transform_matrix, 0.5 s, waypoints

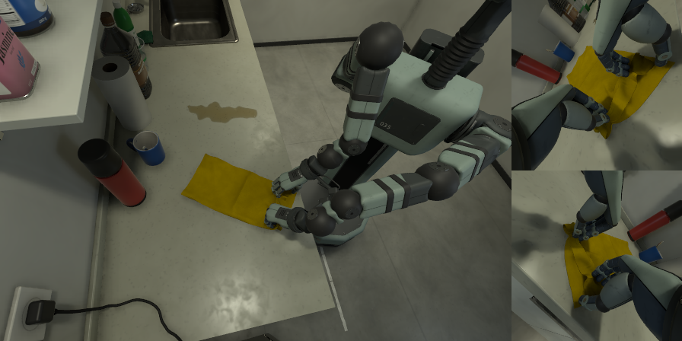R 457 -195 14, 0 -1 -100, 73 -69 1, 39, tips 13 14 104, 17 65 105, 4 65 105, -10 65 102. L 557 -177 17, 1 -2 -100, -6 100 -2, 0, tips 14 -32 105, 18 -42 106, 3 -38 105, -11 -38 102. Camera 822 -136 755, -44 -22 -87, -55 83 7
right matrix: 0.685 0.728 0.004 0.457 0.728 -0.685 -0.009 -0.195 -0.004 0.009 -1.000 0.014; gripper: 0.039; thumb: 0.013 0.014 0.104; index: 0.017 0.065 0.105; middle: 0.004 0.065 0.105; ring: -0.010 0.065 0.102
left matrix: -0.998 -0.064 0.011 0.557 -0.064 0.998 -0.018 -0.177 -0.010 -0.019 -1.000 0.017; gripper: 0.000; thumb: 0.014 -0.032 0.105; index: 0.018 -0.042 0.106; middle: 0.003 -0.038 0.105; ring: -0.011 -0.038 0.102

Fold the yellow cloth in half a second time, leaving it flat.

right matrix: 0.685 0.729 0.001 0.455 0.729 -0.685 -0.007 -0.193 -0.005 0.006 -1.000 0.013; gripper: 0.038; thumb: 0.012 0.014 0.104; index: 0.017 0.065 0.106; middle: 0.003 0.064 0.105; ring: -0.010 0.065 0.103
left thumb: 0.015 -0.052 0.097; index: 0.016 -0.032 0.101; middle: 0.004 -0.033 0.102
